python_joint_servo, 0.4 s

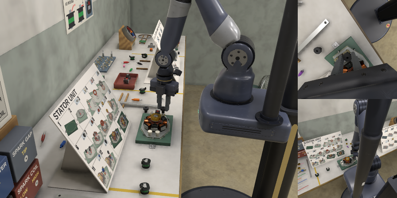R joints 4 43 125 0 13 -78, 329 -18 872, 0 0 -100, -96 27 0, 25. Torso joints 587. Base. Camera 148 1086 1483, 19 -87 -46, -97 -22 2
arm.servo_j([0.068, 0.745, 2.175, 0.002, 0.224, -1.365])
arm.gripper.move(0.025)
torso.move(0.587)
base.move(0.000, 0.000, 0.000)

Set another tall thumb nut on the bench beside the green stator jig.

arm.servo_j([0.071, 0.713, 2.179, 0.002, 0.253, -1.369])
arm.gripper.move(0.020)
